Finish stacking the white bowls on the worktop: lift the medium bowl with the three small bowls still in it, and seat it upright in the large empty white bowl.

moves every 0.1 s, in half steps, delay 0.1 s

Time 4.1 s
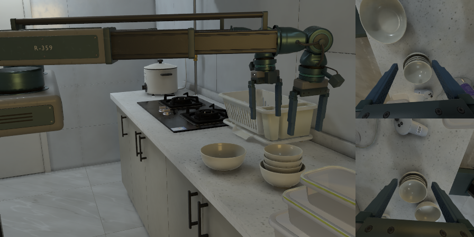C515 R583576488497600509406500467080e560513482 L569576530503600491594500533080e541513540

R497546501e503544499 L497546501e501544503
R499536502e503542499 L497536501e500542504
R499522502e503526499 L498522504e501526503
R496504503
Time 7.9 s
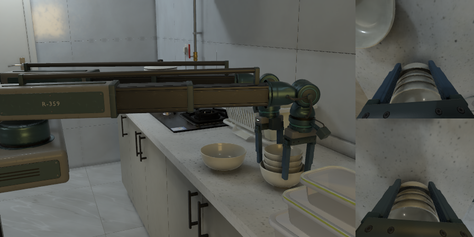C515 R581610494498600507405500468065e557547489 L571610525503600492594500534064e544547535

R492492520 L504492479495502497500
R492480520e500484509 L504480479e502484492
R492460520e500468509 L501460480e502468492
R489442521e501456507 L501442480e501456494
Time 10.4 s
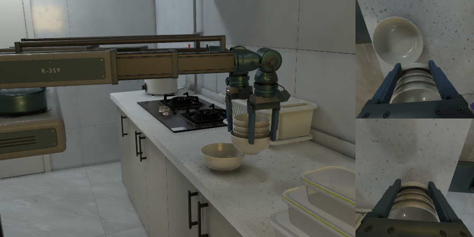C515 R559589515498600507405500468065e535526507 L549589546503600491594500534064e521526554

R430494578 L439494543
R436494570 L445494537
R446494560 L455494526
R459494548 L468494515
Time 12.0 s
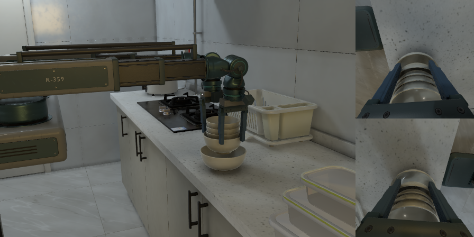C515 R540596533498600506406500467065e518532521 L531596564503600492594500535064e503532568

R492550516e502544505 L502550483e503544495
R493542517e503544504 L502542483e502544496
R493526517e503532504 L502526483e502532496
hold
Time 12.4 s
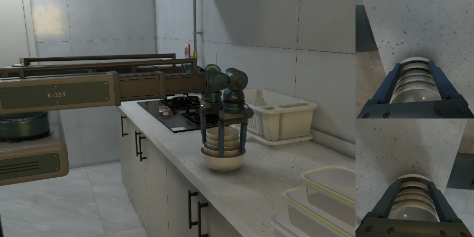C515 R540606533498600507405500467065e517542521 L531606563503600492594500535064e503542568

hold
hold
hold
R495496509 L498494490
R497496501505498503516 L497496496495504497515
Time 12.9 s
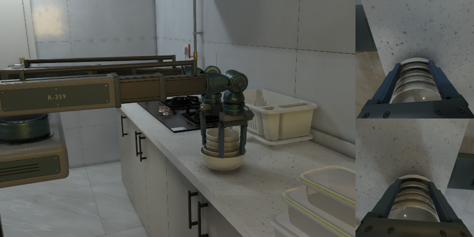C515 R540607532498600507406500467065e518544521 L530607563503600491594500535064e503544568

R502496492 L494496508
R506496480 L490496519
R508496472 L488496528
R508498472 L488496528
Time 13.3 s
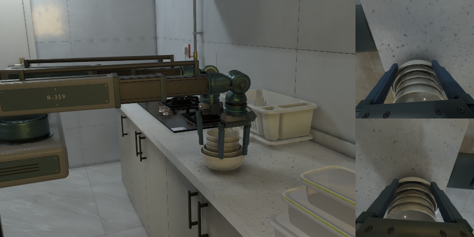C515 R541606530497600509406500466080e519544518 L529606566504599489594500533079e501544571

R508498477 L490498524500500500500
R505496482 L493496519
R501496489 L494496511
hold
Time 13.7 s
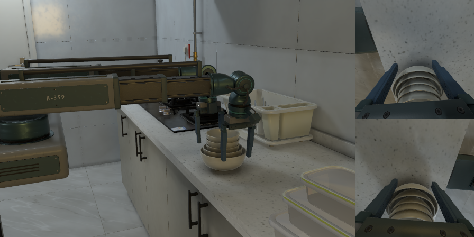C515 R543607525496600509406500466080e521544514 L528606571504599489594500533079e499544575

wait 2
R499494502 L500494500
R499482502e499486502 L498482499e503486499
R497468501e497472501 L498468499e502472501
R498454499e498462499 L498454499e502462501
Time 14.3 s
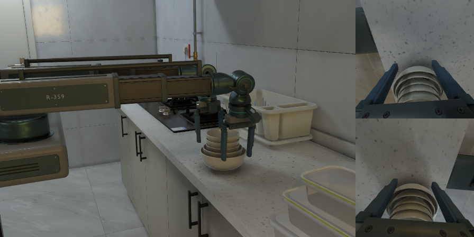C515 R543605525496600509406500466080e521543514 L528605571504599489594500533079e499543576

R498442499e498456499 L497442501e503456504
R498440499e499454497 L497440501e500454504
R497440501e498456499 L497440501e501456503
R497440501e497456501 L498440499e504456502
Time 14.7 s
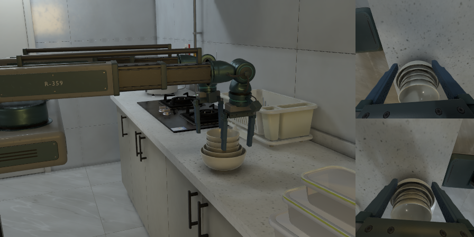C515 R543596525496599509406500466080e521533513 L527596571504599489594500533079e499533576

R498440499e497456501 L498440499e504456502
R498440499e498456499 L498440499e504456502
R498440499e498456499 L498440499e504456502
R497440501e497456501 L499440502e504456502
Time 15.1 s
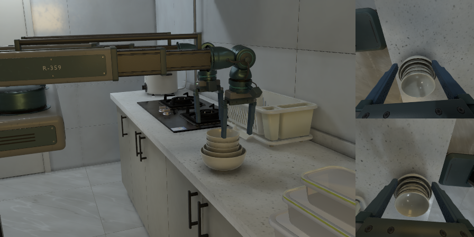C515 R543586525496599510406500466080e521523513 L528586571504599489594500533079e499523576

R497448501e498456504 L497448501e503456499
R497462501e498464504 L497462501e504464497
R498480499 L498480499
hold
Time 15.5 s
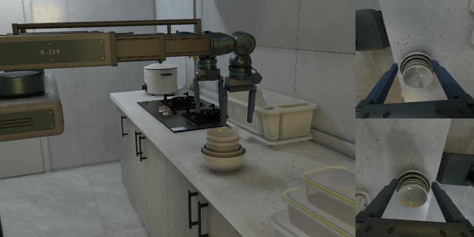C515 R543577525496600509406500466080e521514514 L527577571504599489594500533079e499514576

hold
hold
hold
hold
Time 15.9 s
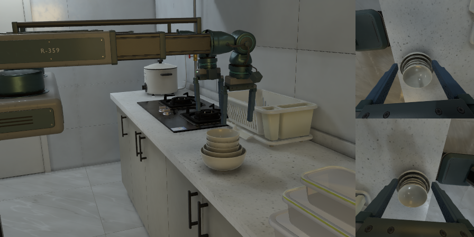C515 R543577525496600509406500466080e521514514 L528576571504599489594500533079e499514576

hold
hold
hold
hold
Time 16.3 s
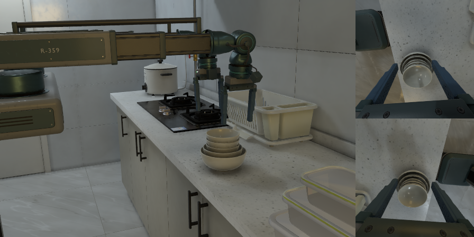C515 R543577525496600509406500466080e521514514 L528576571504599489594500533079e499514576

hold
hold
hold
hold
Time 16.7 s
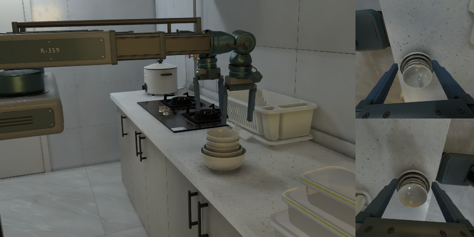C515 R543577525496600509406500466080e521514514 L528576571504599489594500533079e499514576

done
